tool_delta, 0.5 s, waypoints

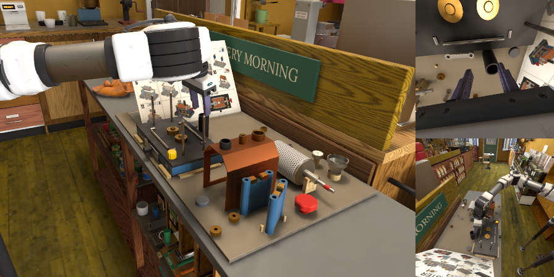R -13 367 923, 11 98 19, -64 -8 76, 48. Base. Camera 494, 1 46 89, 100 -2 0

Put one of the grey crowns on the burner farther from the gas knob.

R463594541511518542500 B500500500
